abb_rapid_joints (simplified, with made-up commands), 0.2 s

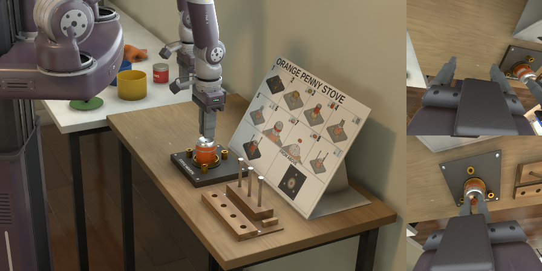R joints -34 49 24 94 0 13 8, 371 25 114, -1 0 -100, 44 -90 0, 18. L joints 10 10 70 93 0 8 16, 320 236 142, 1 0 -100, 44 -90 0, 80. Torso joints 854. Base. Camera 379 -1568 877, -1 90 -44, 100 2 1
T_ROB_R: MoveAbsJ [-34.5,49.4,23.7,94.0,0.1,13.4,8.4], v10, fine, tool0;
T_ROB_R: g_MoveTo 18.0;
T_ROB_L: MoveAbsJ [10.1,9.6,69.7,92.7,0.3,7.6,15.9], v10, fine, tool0;
T_ROB_L: g_MoveTo 80.5;
Set_torso [854.1];
Set_base [0.0,0.0,0.0];

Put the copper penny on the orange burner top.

T_ROB_R: MoveAbsJ [-34.4,51.0,23.9,92.8,0.1,12.7,8.3], v50, fine, tool0;
T_ROB_R: g_MoveTo 12.1;
Set_base [0.1,-0.1,0.0];
